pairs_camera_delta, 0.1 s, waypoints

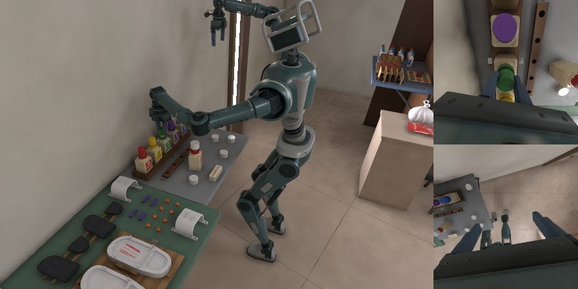R 9 -599 1738, -1 81 58, 42 -52 74, 110. L -279 -71 1534, 0 81 59, 79 36 -49, 33. Base. Camera 985, 1 -81 -58

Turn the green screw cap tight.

R: position x=+0 y=+0 z=+0 | L: position x=+0 y=+1 z=+1 rotation rx=-0.3 ry=+23.2 rz=+16.6 grip=-32 | base forward=+0 left=+0 turn_left=+0.0
